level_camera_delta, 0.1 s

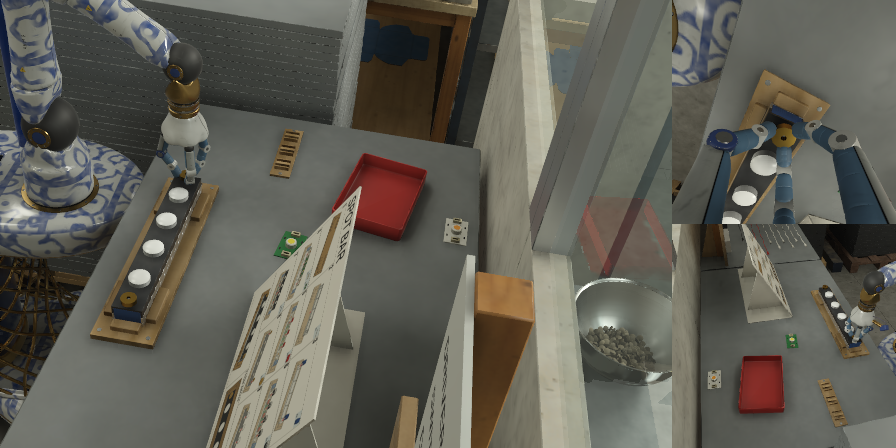R -204 1039 1328, 1 100 0, 98 -1 -19, 21, tips 0 -18 146, 15 10 146, -16 9 146. Base. Camera 1110, 6 65 76, 100 -10 0

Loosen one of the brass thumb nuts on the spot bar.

R500499500499444501485t500513494i486488491m516491492 B500500500
